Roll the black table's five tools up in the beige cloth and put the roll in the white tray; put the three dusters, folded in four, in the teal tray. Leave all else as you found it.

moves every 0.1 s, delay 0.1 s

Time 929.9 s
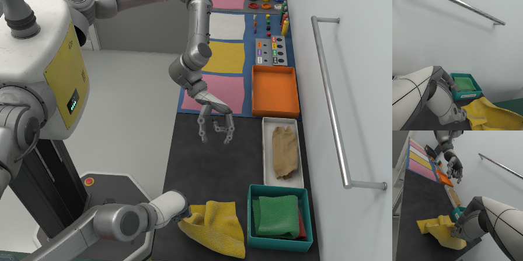C550 R493721358522597510575477562000t517541636i518556636m507549568r489547560e403651279 L518712414493564423400500509029t513481634i516418635m507453580r489457571e498658538

R505486503503504504500t503523492e518470503 L498500504497500500500
R505487503502504504500t503523492e518471504 L499501504
R505486504502504504500t503523492e517472505 L499501505498500500500
R505486503503504504500t503523492e513476505 L498501504497500501500
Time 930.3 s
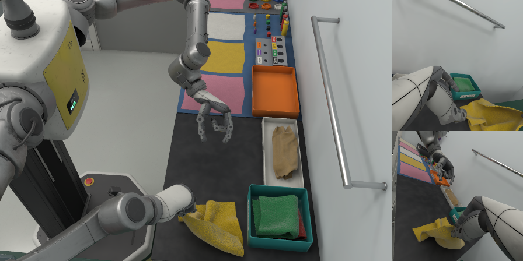C550 R495716359517598513579479557000t517541636i518556636m507549568r489547560e410638281 L517713415493561421400500509029t513481634i516418635m507453580r489457571e497660541

R505486504503504503500t503523492e512480505 L498500504497500501500
R505486504502505503500t503523492e512482505 L498500503497500500500
R505486503502505504500t503523492e511483505 L498501503497500500500i500499500e495512506
R506483504503505504500t503523492e509482506 L498501504497500500500t500501500e492515508
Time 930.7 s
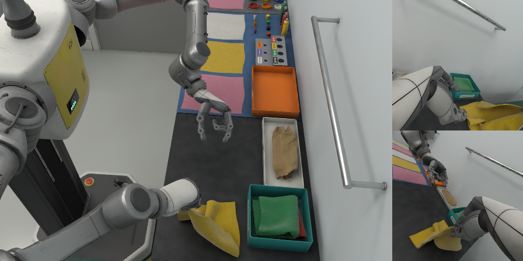C550 R498711361512598515584481551000t517541636i518556636m507549568r489547560e414630283 L517713416493558419400500509029t513481634i516418635m507453580r489457571e495664543

R509477505505507504500t503523492e508479506 L498501505496500500500i500499500
R511472506506509504500t503523492e508478507 L497502505495500500500
R512468507506511504500t503523492e507477508 L497502504494500500500e489520509
R513464507507512504500t503523492e506477508 L497503504494500500500e488524509
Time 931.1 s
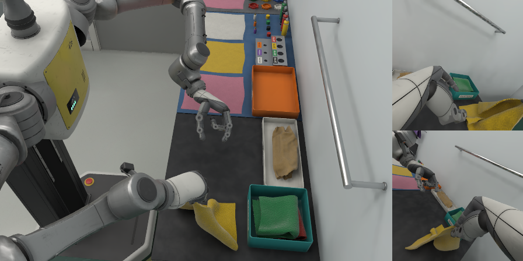C550 R502701362508597522590483539000t517541636i518556636m507549568r489547560e416621285 L516714417492553416400500509031t513482634i516417635m507453580r489457571e491670547

R514462508508513505500t503523492e505479508 L497503504494500501500e487524509
R515462507508513505500t503523492e505483507 L497502504493500501500e486524508
R514462507508513504500t503523492i504480492e504488505 L497503504493500500500e486524508
R514462507507513504500t503523492e505492503 L497503504494500500500e486522507
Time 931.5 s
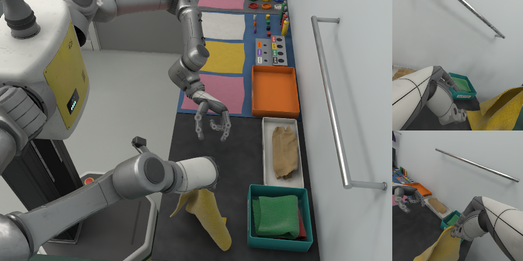C550 R508686365506594532597487520000t517542636i518556636m507549568r489547560e416614288 L516715418492545411400500509031t513482634i516417635m507453580r489457571e485680551

R512466506507512504500t503523492e506495503 L497502503494499500500e486521505
R511471506506510503500t503523491e506496502 L497502503494499500500e487520504
R507479504504507502500t503523491e506497502 L498501502496500500500e490516503
R504487503502504501500t503523491 L499500501498500500500e494511500
